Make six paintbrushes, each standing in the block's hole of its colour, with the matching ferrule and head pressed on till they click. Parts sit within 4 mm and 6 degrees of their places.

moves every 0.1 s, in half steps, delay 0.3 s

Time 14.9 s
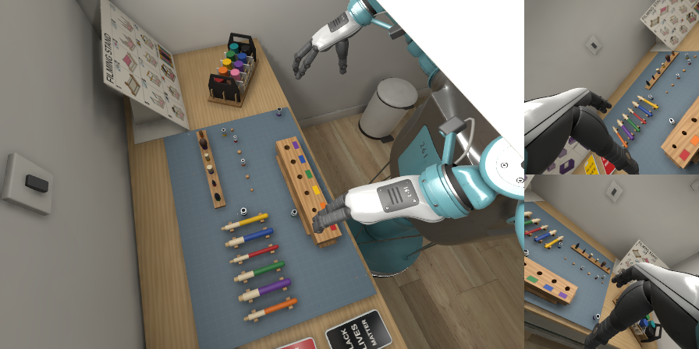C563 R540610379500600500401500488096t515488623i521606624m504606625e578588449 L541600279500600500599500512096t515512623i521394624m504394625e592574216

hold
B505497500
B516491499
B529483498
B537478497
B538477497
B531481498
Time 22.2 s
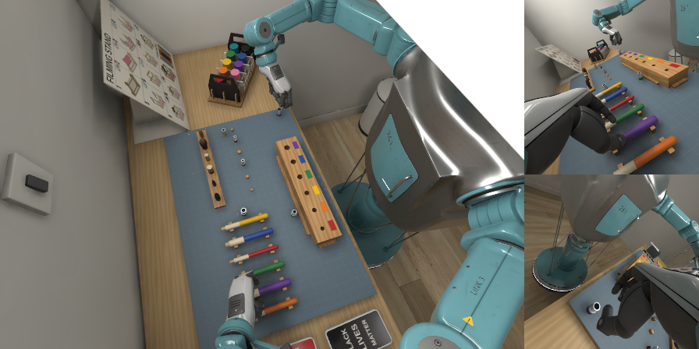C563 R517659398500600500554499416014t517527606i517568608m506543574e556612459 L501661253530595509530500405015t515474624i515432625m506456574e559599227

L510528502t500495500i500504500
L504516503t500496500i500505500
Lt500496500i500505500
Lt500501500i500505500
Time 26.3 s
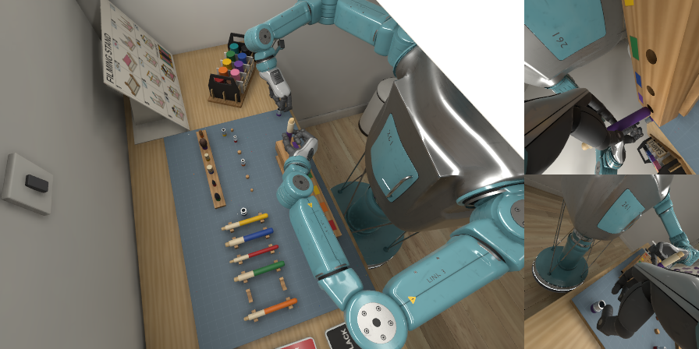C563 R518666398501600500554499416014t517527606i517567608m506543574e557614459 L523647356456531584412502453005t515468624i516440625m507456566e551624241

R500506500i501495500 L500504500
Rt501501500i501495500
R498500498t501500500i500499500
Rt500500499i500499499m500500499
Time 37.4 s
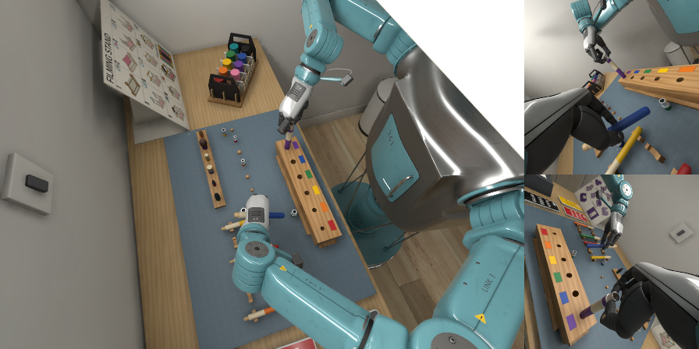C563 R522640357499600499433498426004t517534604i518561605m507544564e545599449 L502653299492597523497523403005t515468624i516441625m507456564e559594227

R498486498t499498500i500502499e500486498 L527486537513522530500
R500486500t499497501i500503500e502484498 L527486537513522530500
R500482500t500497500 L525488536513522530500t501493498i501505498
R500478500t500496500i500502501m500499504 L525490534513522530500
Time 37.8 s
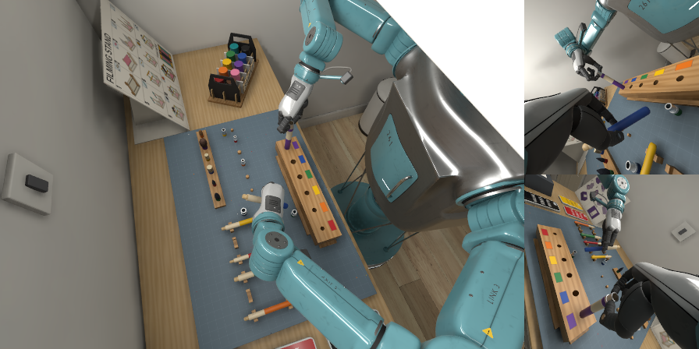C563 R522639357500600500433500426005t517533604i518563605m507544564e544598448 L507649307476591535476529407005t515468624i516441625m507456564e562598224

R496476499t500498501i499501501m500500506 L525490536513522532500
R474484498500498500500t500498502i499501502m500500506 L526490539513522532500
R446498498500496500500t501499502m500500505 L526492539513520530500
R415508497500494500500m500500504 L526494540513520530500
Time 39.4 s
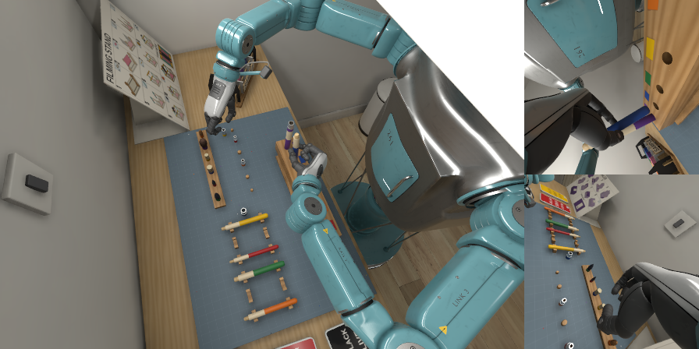C563 R475638355500600500443500418012t517528606i517566607m507544574e533601431 L527643342455532583413504451004t515467624i516440625m507456564e559622229

hold
hold
L498506500504500503500
L498512502505500505500
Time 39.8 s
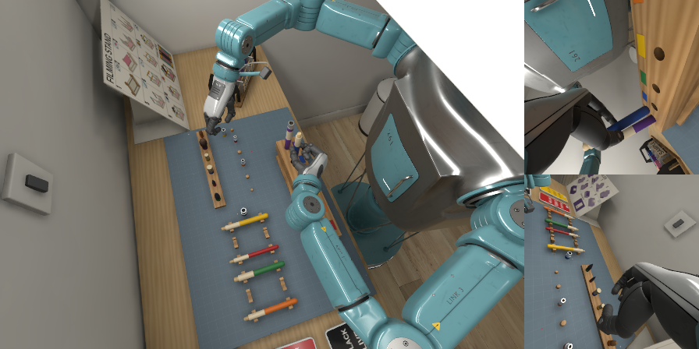C563 R475638355500600500443500418012t517528606i517566607m507544574e533601431 L528644343456531584412502453004t515467624i516440625m507456564e559623229

L500514502505500505500
L500510502
L500512500
L498514500
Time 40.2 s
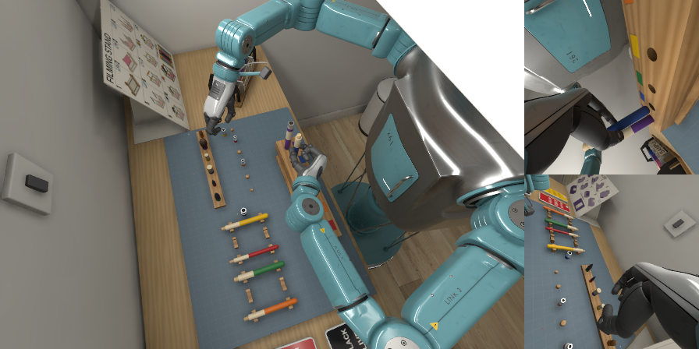C563 R475637355500600500443500418012t517528606i517566607m507544574e533601431 L527646343455527585412502453004t515467624i516440625m507456564e560626229

L500514500
L500514500
L500512500
Lt501496499i501506499
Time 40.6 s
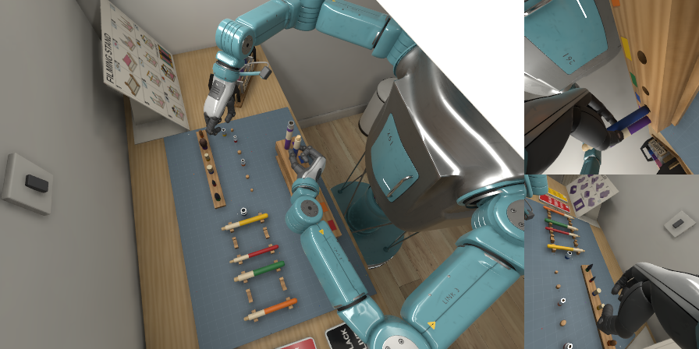C563 R476637355500600500443500418012t517528606i517566607m507544574e533601431 L527648343455526585412501453004t515467624i516440625m507456564e561628230

Lt500499500
hold
Lt500500501i499500500m500500501
Lm500500502
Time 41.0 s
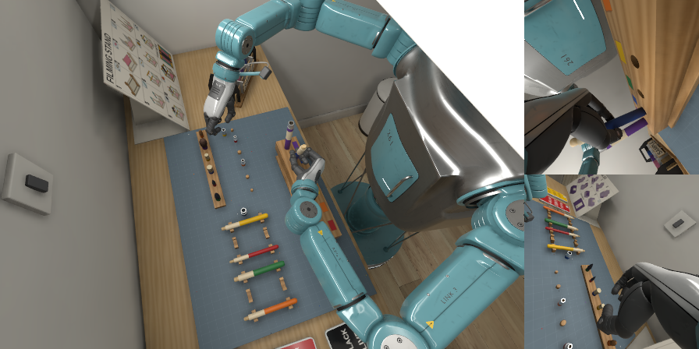C563 R476637355500600500443500418012t517528606i517566607m507544574e533601431 L527650343455527585412502453000t516463623i517446624m507456564e561628230

Lt500499500m500500503
Li500501500
hold
L500500502496500499500
L497500506490500496500i500502500
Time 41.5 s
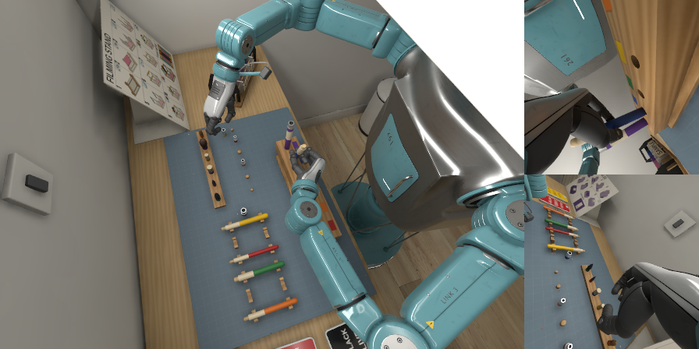C563 R475637355500600500443500418012t517528606i517566607m507544574e533601431 L527650343455527585412502453000t515463624i516445624m507456566e561628230

L496498510485500494500t500498500
L494498511479500493500i500503499
L494500511477500492500
L494502513477500490500
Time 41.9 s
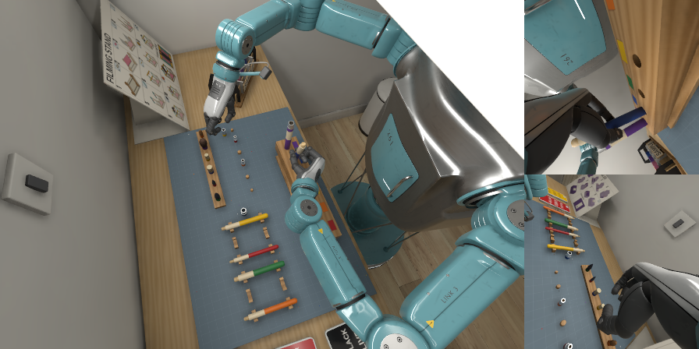C563 R475637355500600500443500418012t517528606i517566607m507544574e533601431 L527650344455531584412501453000t515463624i516446625m507456567e558624231

L496504510481500493500i500501500
L499508504t500497499i500502500
L500508500
Li500503499
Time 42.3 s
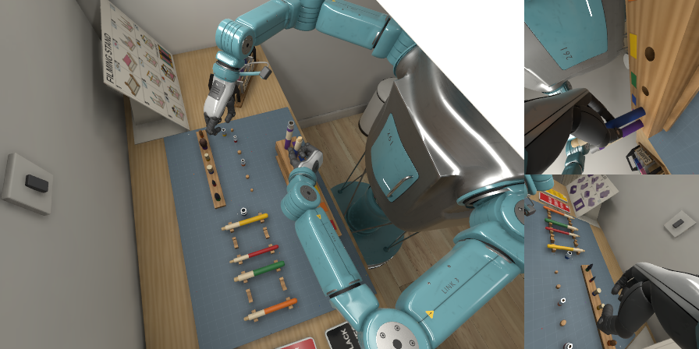C563 R475637355500600500443500418012t517528606i517566607m507544574e533601431 L526651346458546578412499453000t515463624i517447624m507456567e552615235

hold
Li500504499
hold
hold
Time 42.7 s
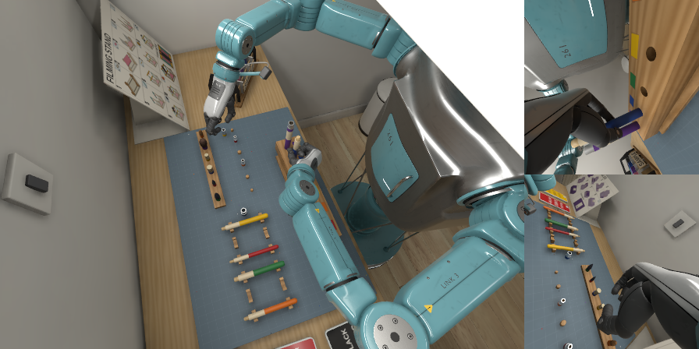C563 R475638355500600500443500418012t517528606i517566607m507544574e533601431 L526652346458548577412498453000t515462624i516447625m507456567e552615236

hold
L500516500
L500532500
L500534500
L500524500i500502499
L500512500t500499500i500501500
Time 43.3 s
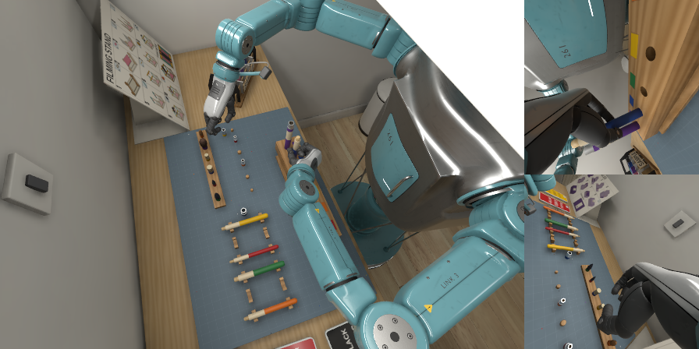C563 R476637355500600500443500418012t517528606i517566607m507544574e533601431 L526654346458548577412498453000t515463624i516447625m507456567e552617236

Lt500501500i500499500
Lt501502500i500499500
Lt501502500i500498500
Lt501503500i500497500
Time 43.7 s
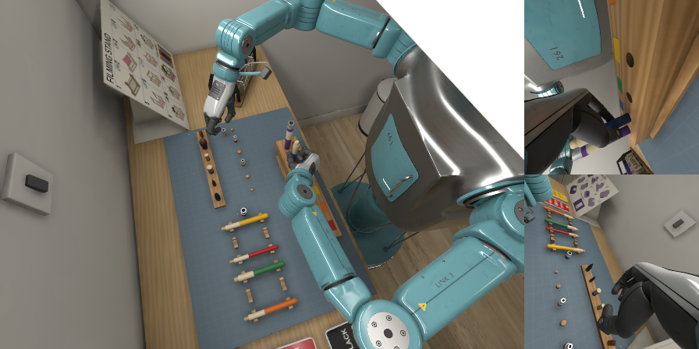C563 R476637355500600500443500418012t517528606i517566607m507544574e533601431 L526658346458548577412498453000t515463624i516446625m507456567e553619236

L500500500t500506500i499492500m500500501
Lt500511500i499487500m500501503
Lt500508500m500502504
Lm499501505
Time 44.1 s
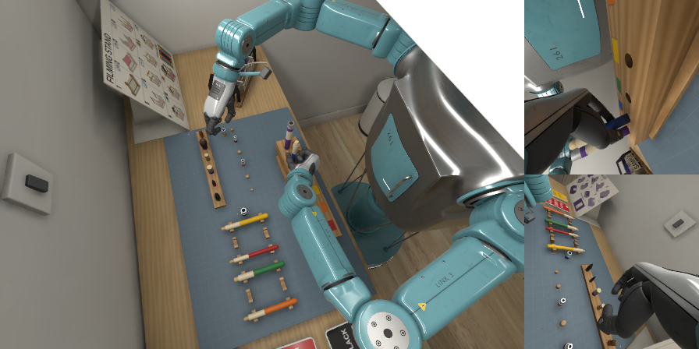C563 R475638355500600500443500418012t517528606i517566607m507544574e533601431 L526658346458548577412498453001t516466624i516444625m507456567e553619236

Lm499500505
Lm499499505
Lm500499505
Lm500499506
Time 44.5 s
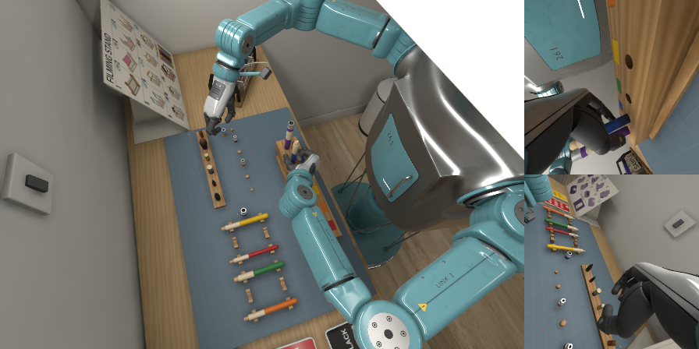C563 R476637355500600500443500418012t517528606i517566607m507544574e533601431 L526658346458548577412498453015t515475624i515432625m506458570e553619236

Lm500498506
hold
L499502504
Lm499498504
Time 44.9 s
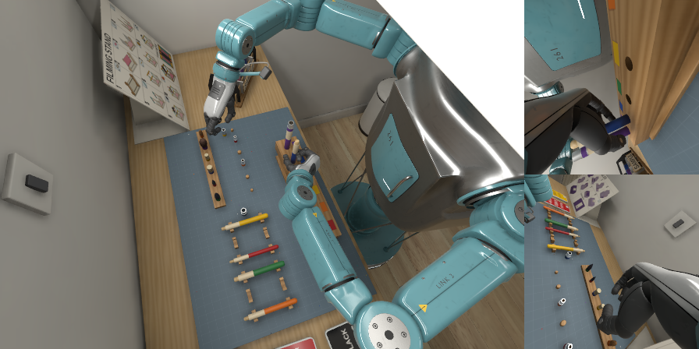C563 R476637355500600500443500418012t517528606i517566607m507544574e533601431 L526658346458548577412498453016t515475624i515431625m506457574e553619236

L502500498
L514496478499498496500m499499503e511486479
L523492453497494493500t500499500i500502500m500500499
L524490425494488485500m501501497
L514488409490480476500t500495499i500506499m501501497
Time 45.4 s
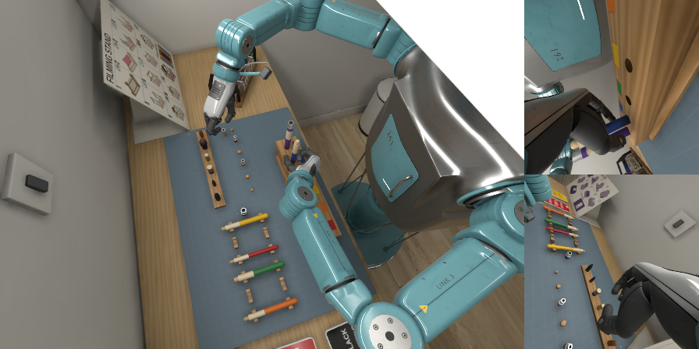C563 R475638355500600500443500418012t517528606i517566607m507544574e533601431 L527658345458548577412498453017t515475624i516431625m506455578e554618234

L490492407485470465500t500501500i499500500
L467496412484464457500t500497500i500503499m500500498
L454498416483462453500t500501501i500498501m500500499
L452498418481462453500t500499500i500502500
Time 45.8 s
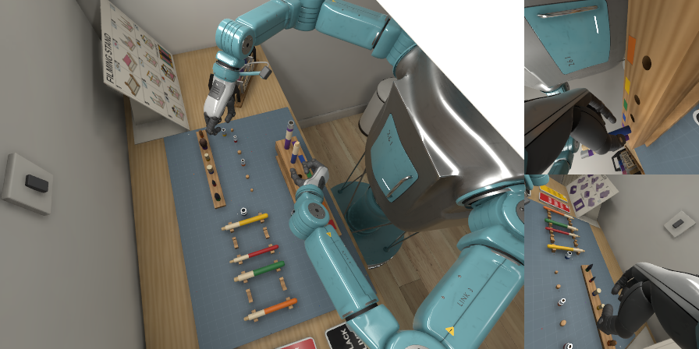C563 R476637355500600500443500418012t517528606i517566607m507544574e533601431 L530656329457558569418506443012t516473624i516435625m506456575e564611222

L452498420481462455500t500495499i500505499m500500497
L452498418481460455500t499500500i500499500m500500501
L452500418481460453500t500501501
L452500420481460453500
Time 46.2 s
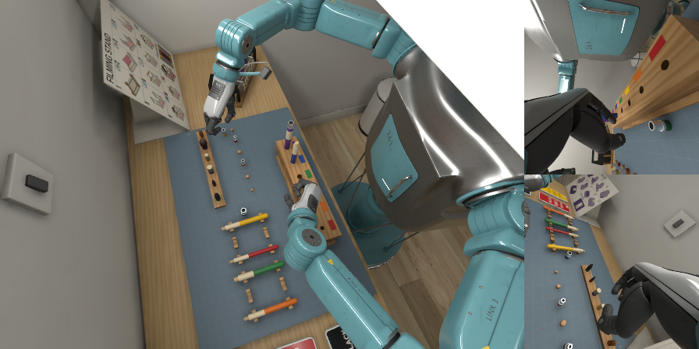C563 R475638355500600500443500418012t517528606i517566607m507544574e533601431 L521657310463579549442521422011t516472624i515435625m507456574e569605218

L451500422483462455500
L451500422481462455500
L454502420481460455500e476474523
L453502422481460455500
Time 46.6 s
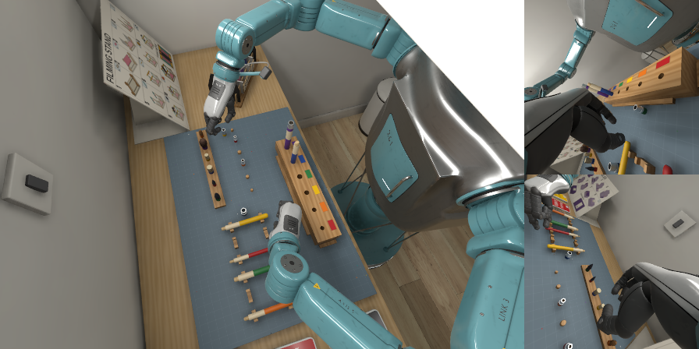C563 R475638355500600500443500418012t517528606i517566607m507544574e533601431 L512657293482594530474524406012t515472625i516434625m507456575e568599219

L451502422481462455500
L453502424483464455500
L461502437485470463500
L473504453488478474500
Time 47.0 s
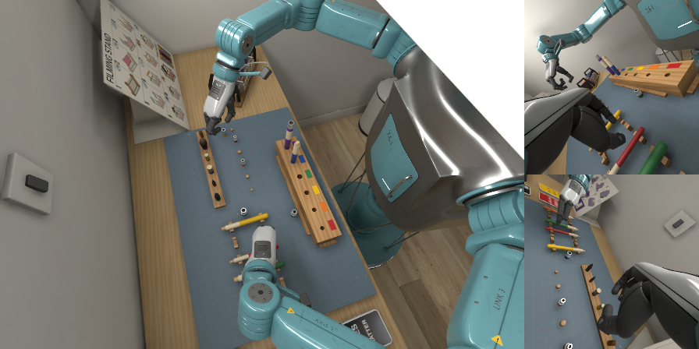C563 R476637355500600500443500418012t517528606i517566607m507544574e533601431 L503657275508599515509515401012t515472625i516434625m507456575e562596225

L486502475492488487500
hold
hold
hold
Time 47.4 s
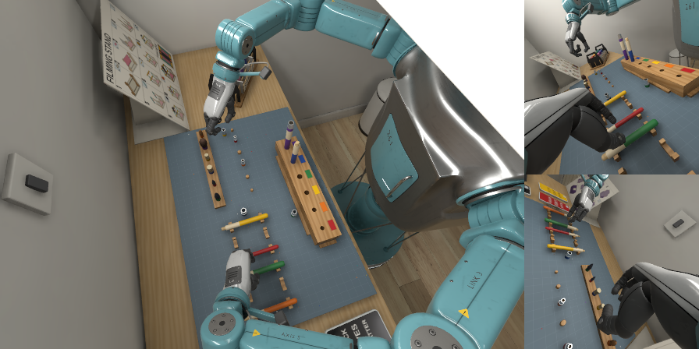C563 R475638355500600500443500418012t517528606i517566607m507544574e533601431 L497658263529595510530501404012t515472625i516434625m507456575e555597232

hold
L504516501
L510534504
L514546504
L514546504t500496500i500502500
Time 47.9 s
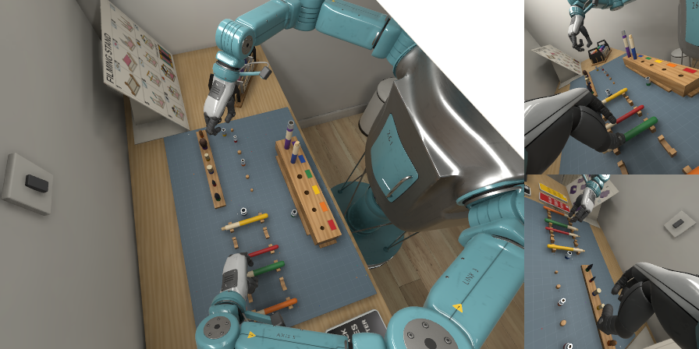C563 R475637355500600500443500418012t517528606i517566607m507544574e533601431 L497658263530595509530500405012t515472625i516434625m507456575e555598232

L512538504t500494500i500504500
L508526503t500494500i500505500
L504514501t500494500i500505500
L502506500t499497500i500505500
